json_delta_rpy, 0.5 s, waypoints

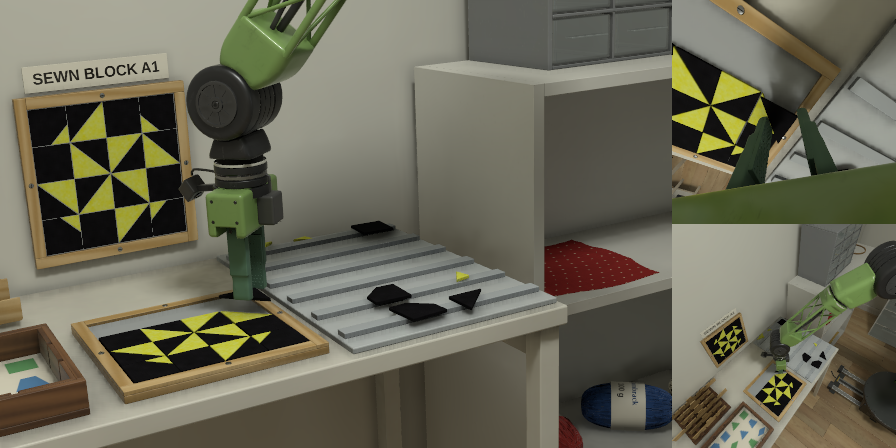R 932 107 33, 0 0 -100, 20 -98 0, 34. Base. Camera 241 1071 442, 49 -83 -27, -87 -49 -5

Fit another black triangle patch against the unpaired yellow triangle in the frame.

{"arm": {"position": {"x": 0.1, "y": 0.0, "z": -5.2}, "rotation": {"roll": 0.1, "pitch": 0.0, "yaw": 0.1}, "grip": 0.28}, "base": {"forward": 0.1, "left": 0.0, "turn_left": 0.0}}
